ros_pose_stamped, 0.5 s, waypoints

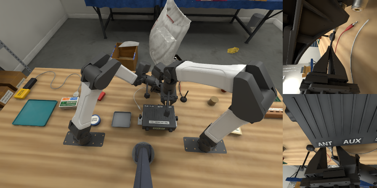R 251 -123 53, 17 -10 -98, 0 99 -10, 28. L 331 -123 54, -16 -94 -29, -3 29 -96, 4. Camera -88 4 634, 57 3 -82, 5 -100 0
right_pose: {position: {x: 0.2515, y: -0.1235, z: 0.0535}, orientation: {x: -0.003, y: 0.995, z: -0.050, w: 0.085}}
right_gripper: {position: 0.0282}
left_pose: {position: {x: 0.3307, y: -0.1229, z: 0.0544}, orientation: {x: -0.036, y: -0.801, z: 0.593, w: 0.074}}
left_gripper: {position: 0.0042}

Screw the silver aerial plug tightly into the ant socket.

right_pose: {position: {x: 0.2514, y: -0.1237, z: 0.0547}, orientation: {x: 0.019, y: 0.965, z: 0.255, w: 0.053}}
right_gripper: {position: 0.0280}
left_pose: {position: {x: 0.3308, y: -0.1228, z: 0.0544}, orientation: {x: -0.036, y: -0.801, z: 0.593, w: 0.074}}
left_gripper: {position: 0.0018}
